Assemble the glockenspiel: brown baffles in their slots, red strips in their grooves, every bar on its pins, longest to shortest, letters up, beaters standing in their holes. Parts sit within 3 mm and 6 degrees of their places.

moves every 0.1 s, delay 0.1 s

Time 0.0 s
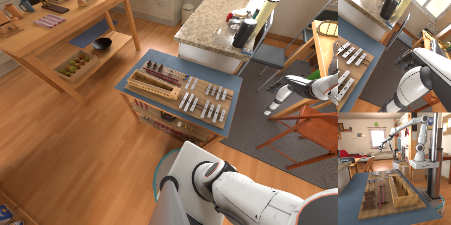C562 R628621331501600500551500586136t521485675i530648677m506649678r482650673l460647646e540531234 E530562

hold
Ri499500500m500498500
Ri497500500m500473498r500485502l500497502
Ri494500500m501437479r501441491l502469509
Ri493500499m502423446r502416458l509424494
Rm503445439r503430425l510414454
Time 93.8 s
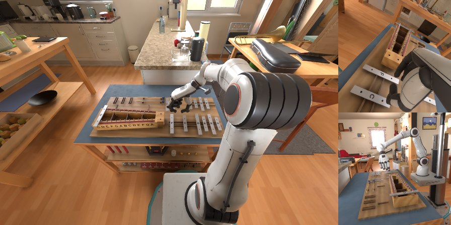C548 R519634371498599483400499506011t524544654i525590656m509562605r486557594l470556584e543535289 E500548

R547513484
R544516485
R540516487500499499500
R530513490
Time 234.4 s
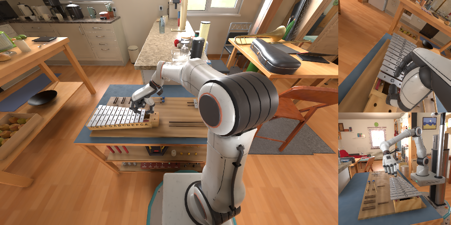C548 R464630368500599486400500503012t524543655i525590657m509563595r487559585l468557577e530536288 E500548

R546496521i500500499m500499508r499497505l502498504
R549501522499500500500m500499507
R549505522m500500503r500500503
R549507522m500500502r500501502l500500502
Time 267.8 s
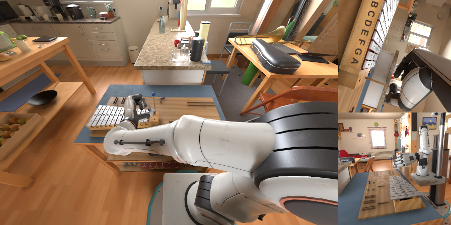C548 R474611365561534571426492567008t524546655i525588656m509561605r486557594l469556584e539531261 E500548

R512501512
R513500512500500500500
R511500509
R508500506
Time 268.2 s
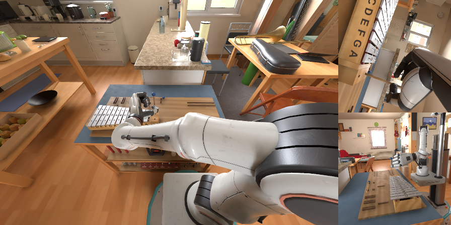C548 R478611370562533571426492567008t524546655i525588656m509561605r485557594l469556584e540531261 E500548

R506500505
R505499505
R503499503
hold
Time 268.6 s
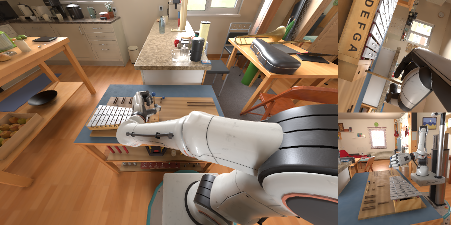C548 R481612373561533571426492567008t524546655i525588656m509561605r486557594l469556584e541531260 E500548

hold
Rt500502500i500499500
Rt500505500i500495500
hold
Rt500504500i500495500
Rt500503500i500495500
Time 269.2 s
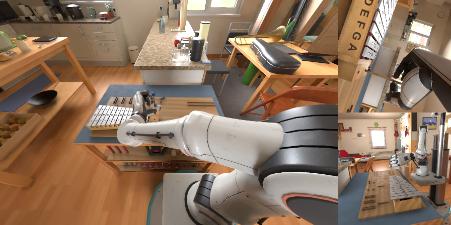C548 R481612373561533572426492567002t524550655i525584657m509561605r486557594l469556584e541531260 E500548

Ri501495500
Rt500503500i501495500
Rt500503500i501495500
Rt500504500i500495500
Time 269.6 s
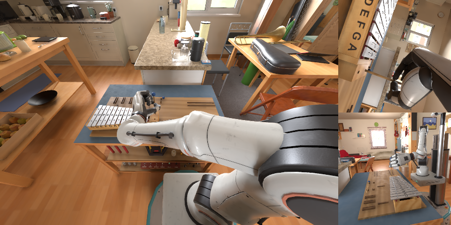C548 R481612373561533572426492567000t524553655i526579657m509561605r485557594l469556584e541531260 E500548

Rt500500499i500499499
Rt500502498i500497497m500500499r500500498l501500499
Rt501504497i501495496m500500495r500500496l501501496
Rt501506497r500500496
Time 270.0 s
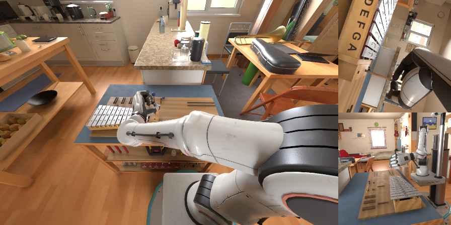C548 R481612373561533572426492567000t524554654i526577657m509561605r486557593l470556584e541531260 E500548

Ri501495498m500500495r500500496l501501496
Rm500500496r500500496l501501497
Rm500500496r500501496l501501497
Ri501495498m500500496r500501496l500501497
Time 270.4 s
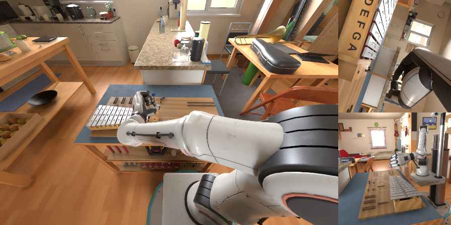C548 R481612373561533572426492567000t524555654i527576656m509562598r486557588l470557579e541531260 E500548

R500500500m500500496r500501496l500501497
R499500499m500500496r500501496l500501497
R498500499t501505498m500500496r500501496l500501497
R498500499
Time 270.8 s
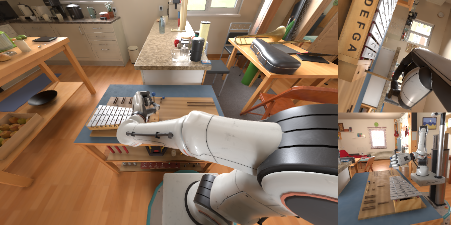C548 R481612373561533572426492567000t524555654i527575656m509562593r486558583l469559575e541531261 E500548

R498499499t501506498m500502498r500502498l500501498
R498499499
hold
Ri501494497m500501499r499502499
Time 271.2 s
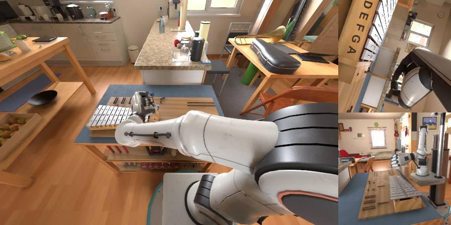C548 R479612372561533571426492567000t524555654i527576656m509563590r486560580l469560572e540531261 E500548

hold
hold
R502500499
hold
R502500499
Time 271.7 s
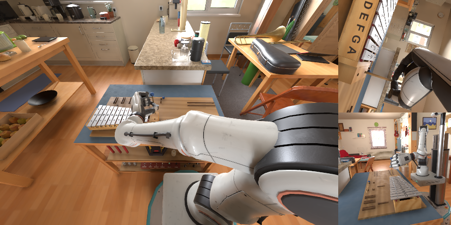C548 R479612372561533572426492567000t524555654i527576657m509564589r485561579l469560572e540531261 E500548

hold
hold
hold
Rt500503499i500497499
Rt501500500i500499500
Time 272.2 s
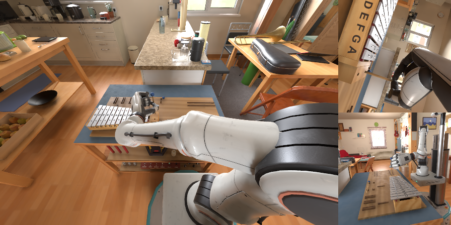C548 R480612372561533571426492567000t524555654i527576657m509564589r485561579l469560572e540531261 E500548

Rt500499500i500501500
Rt500498500i500502500
Rt500497500i500503500
Rt500495500i499506500m500499503r500499502l500499502
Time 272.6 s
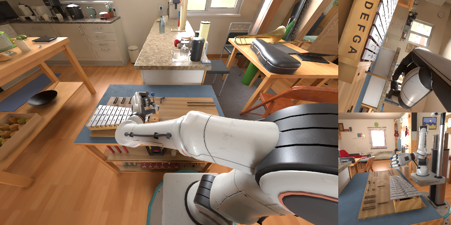C548 R480612372561533571426492567000t524554655i527577657m509564589r485561579l469560572e540531261 E500548

Rt500491500i498510500m500498509r500497505l501497504
Rt500494500m500497511r500497509l501497508
Rm500499510r500499506l501499504
Rm500498505r500499504l501497505
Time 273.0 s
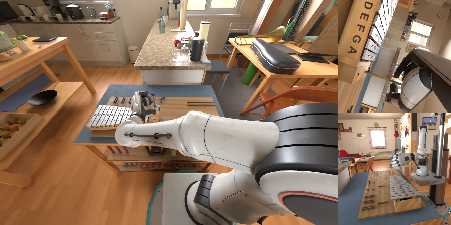C548 R480612372561533572426492567007t524546655i525587657m509561599r486558587l469557578e540531261 E500548

Rm500500503r500500503l501498504
Rm499501503
Rm499501503r500500503l501500502
Rr500500503l500501502
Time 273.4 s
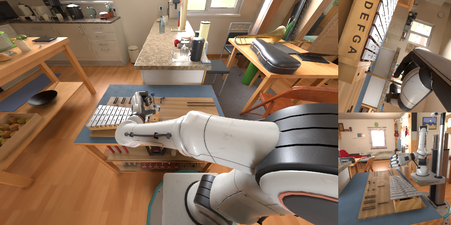C548 R480612372561533572426492567007t524546655i525588657m509561604r486558591l470555583e540531261 E500548

R500499498
R497499496m500501501r500499502
R493498491
R489497485
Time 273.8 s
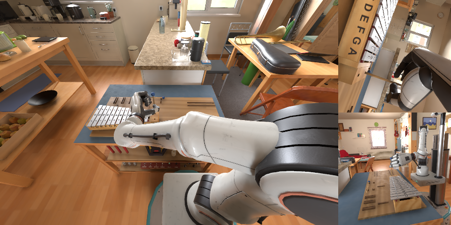C548 R478612371561533572426492567008t524546655i525588657m509561605r486557594l469556584e540531261 E500548

R487497483
R488497485
R492498490
hold
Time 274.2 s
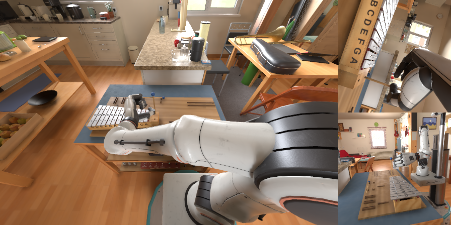C548 R473611364561533572426492567008t524546655i525588657m509562605r486557594l469556584e539531261 E500548

hold
hold
R501490503498501502500i500498499
R500480507496503504500t501504499i501495498m500500499r500500498l501500499
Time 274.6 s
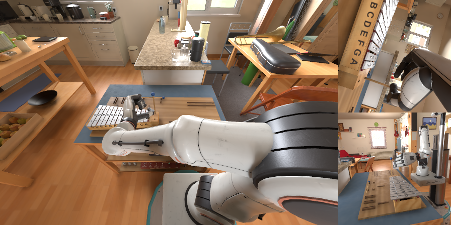C548 R472610364561534571426492567008t524546655i525588657m509562605r486557594l469556584e539531262 E500548

R500467512493505506500t500502500i500497499m500500501r500500499l501500500
R500457516491506508500t501503499i501497499m500500499
R500449519490506510500t501506497i501494497m500500496r500501497l500501497
R501448520490507510500t500499500i500499500m500501500r500500501l500500501
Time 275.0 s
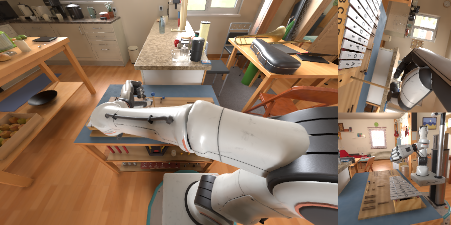C548 R472595369563547562433493574003t525549654i526585656m509561604r486557593l470556584e542531260 E500548

R501449521490507511500t500502499i500497499m500500499r500500499l500500499
R501457521490507512500t499497502i499503502m500500503r500500502l500499502
R501472523491508513500r500500501
R502491523491508513500
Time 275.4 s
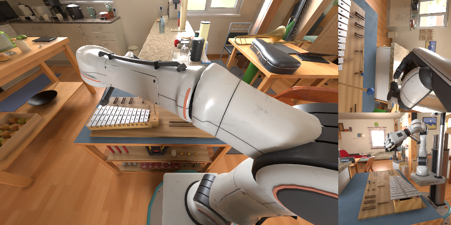C548 R472576378559567545443496582001t525550654i525584656m509561604r486557593l469555584e540531261 E500548

R503510524491508513500
R503524523492508513500
R503534523492509513500
R504538523493509514500
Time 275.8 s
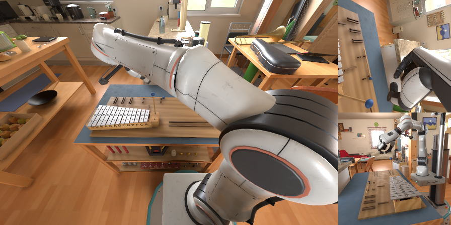C548 R472583387549583527454498589003t524549654i525585656m509561605r486557594l469555584e533531268 E500548

R504539523493508515500
R504538521493508515500
R504539522494508515500
R504539522495508515500
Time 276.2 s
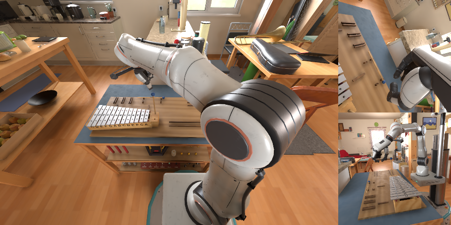C548 R472601397532594510467501594003t524549654i525585656m509561605r486557594l469555585e529533276 E500548

R505540521495509516500
R505540520495509516500
R506540521495508516500
R506538521496508516500
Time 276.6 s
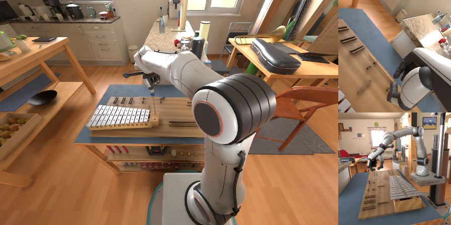C548 R473619406510599498478504598003t524549654i525585656m509561605r486557594l469555585e527535285 E500548

R505535520497509516500
R505531519497509517500
R505527519497509517500
R506524519498509517500
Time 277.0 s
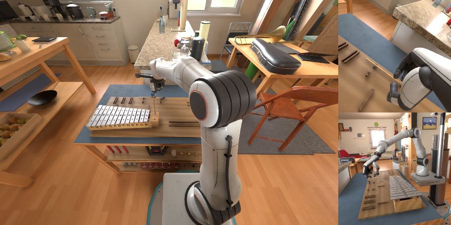C548 R473633415485599491489507599003t524549654i525585656m509561605r486557594l469555585e526538294 E500548

R505521518499509516500
R505518516499508514500
R503513511499506511500
R503509507500505508500
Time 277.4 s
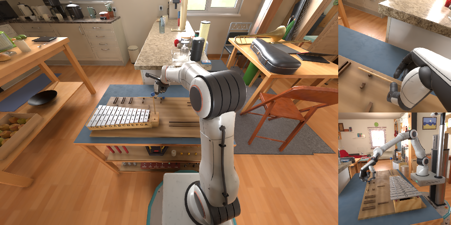C548 R474642419463593491499509600003t524549654i525585656m509561605r486557594l469555585e528543298 E500548

R502504502
R501502499500501501500
hold
hold
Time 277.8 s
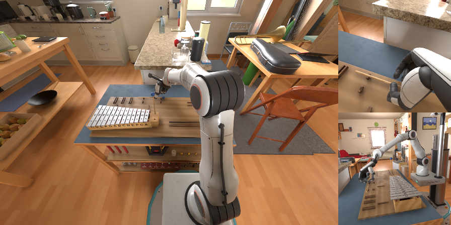C548 R474644421458590492502509600003t524549654i525585656m509561605r486557594l469555585e528544300 E500548

hold
hold
hold
R501498498
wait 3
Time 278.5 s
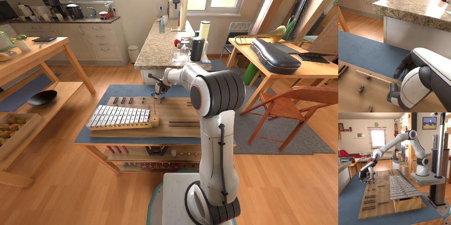C548 R474644420458590493502509600003t524549654i525585656m509561605r486557594l469555585e528544300 E500548

hold
R500501500
R500504500
R500505499
R500504499
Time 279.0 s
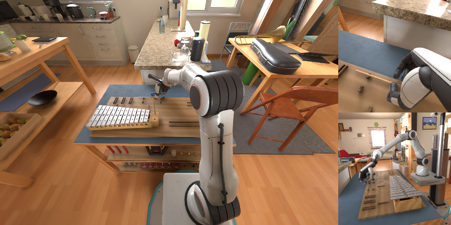C548 R473645420458591492502509600003t524549654i525585656m509561605r486557594l469555585e528544300 E500548

R500504499
R500504499
R501504499
R501504499
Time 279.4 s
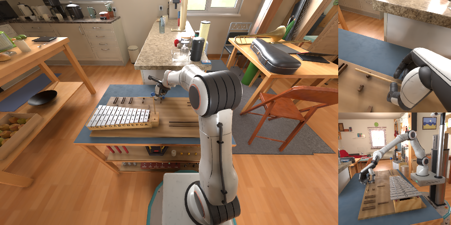C548 R473647420458590492502509600003t524549654i525585656m509561605r486557594l469555585e528545301 E500548

R501504500
R501504499
R501502499
hold
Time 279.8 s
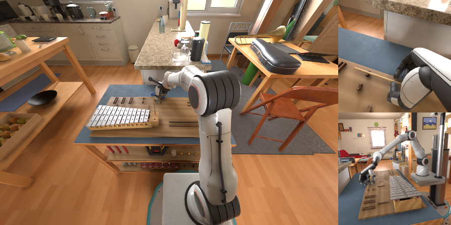C548 R473650420458590492502509600003t524549654i525585656m509561605r486557594l469555585e528545302 E500548

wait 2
Rt500505500i501495500
hold
Rt500505500i500495500
Rt500503500i500495500
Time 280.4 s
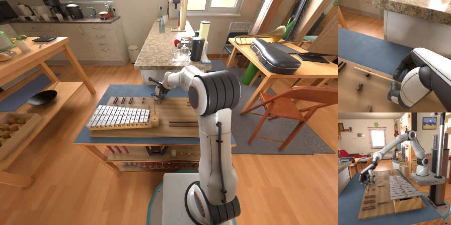C548 R473650420458590492502509600000t524553654i526581657m509561605r486557594l469555585e528545302 E500548

Rt500503500i500495500
Rt500503500i501495500
Rt500499500i500499500
Rt500501499i500498498m500501499r500500499l501500499
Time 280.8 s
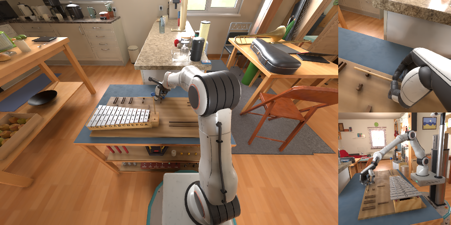C548 R473649420458590492502509600000t524555655i526577657m509561605r486557594l469555585e528545302 E500548

Rt500502498i500497497m500500496r500500496l501501496
Rm500500495
R501497499t501504499m500500495r500500496l501501496
R501492499t500503499i500498500m500500495r500500496l501501497
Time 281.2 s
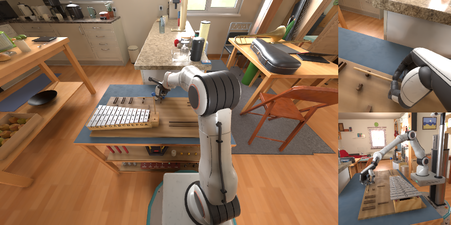C548 R473650420458590492502509600000t524555654i526576656m509562600r486557590l470556581e528545302 E500548

R500484496500499497500m500500496r500500496l500501497
R499474490501497493500m500501496r500501497l500501497
R499465484501495489500i501497499r500501498
R499458479501493485500t501503498i501497498m500501498r500502498l500501498
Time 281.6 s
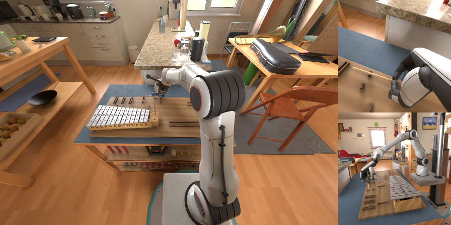C548 R473642417465593492500508600000t524555654i526576657m509562595r486557586l470557577e528543298 E500548

R500454476502493482500t501504498i501496498m500500497r499501497l500501498
R499453475503493481500m500501496r499501497l500501497
R499454475502492482500t501505497i501495497r499501497
R499454475502492482500t501506497m500501498r500502497l500501498
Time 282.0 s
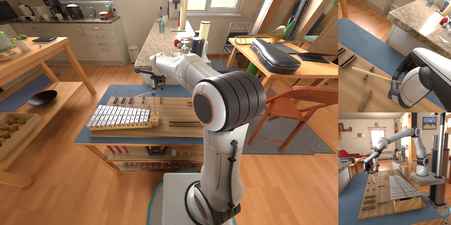C548 R474622412490599494492505600000t524555654i527576657m509563591r486559582l469559574e528537291 E500548

R499455475503492482500
R499455474503492481500i501494497m500500499r500502498
R499455473503493481500
R499455473504493482500
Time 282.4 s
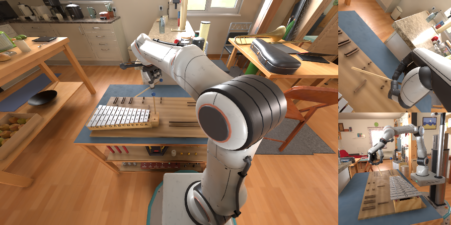C548 R475603402517599500482503598000t525555654i527576657m509564590r486561580l469560573e528534282 E500548

R500455473504492482500
R500456474505492482500
R500457474505493482500
R501457473505493482500
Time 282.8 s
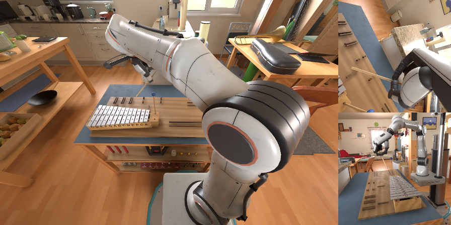C548 R476584391541590511472501596000t525555654i527576657m509564589r486561580l469560573e529532275 E500548

R501457473506493483500
R501458473506493483500
R501465473507493483500
R501477473507494483500
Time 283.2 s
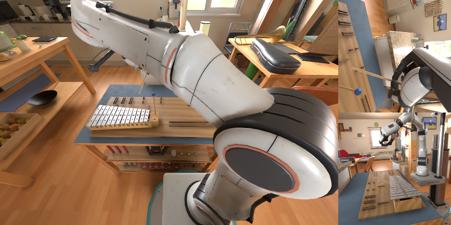C548 R477565381560576526462499593000t525555654i527576657m509564589r486561579l469560573e531531269 E500548

R502497474507494483500
R503521475508494484500
R503539476508494485500
R503550478507495487500
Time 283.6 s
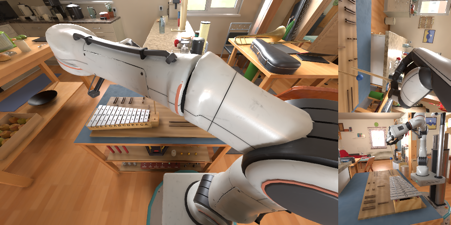C548 R479566370572556541453497588000t525555654i527576657m509564589r486561579l469560573e537531263 E500548

R503554481506496489500
R503554483505496490500
R503547486504497492500
R503536491502499495500
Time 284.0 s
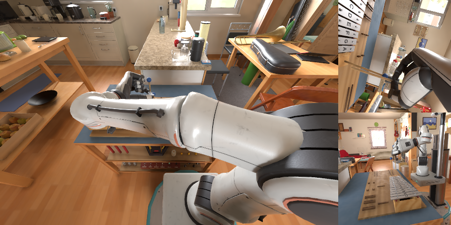C548 R479588363577538551446496584000t525555654i527576657m509564589r486561579l469560573e540531261 E500548

R502524496500500498500
R501513498
R501506499
R501502500t501504498i500496498
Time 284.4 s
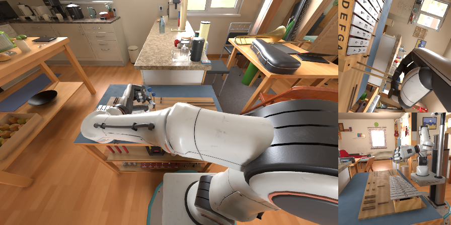C548 R480598361578535552445497584000t525555654i527576657m509564589r486561579l469560573e537531262 E500548

Rt501503499i500498499m500500501r500500501
Rm500499502r500499502l501499502
Rm500499503r500499503
Rm500499503l501499502
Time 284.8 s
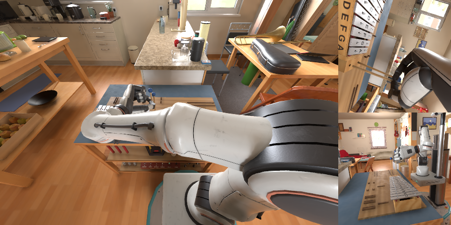C548 R480598361578535552445497584000t525555654i527576657m509563591r486560581l469559574e536531263 E500548

hold
hold
R501500501
Rm500500501r500499501l501499501
hold
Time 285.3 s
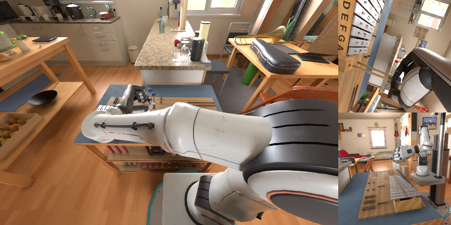C548 R480598362578535552445497584000t525555654i527576657m509563593r486560583l469558575e536531263 E500548

hold
R501500499
R501501498
R501501497
R501502497
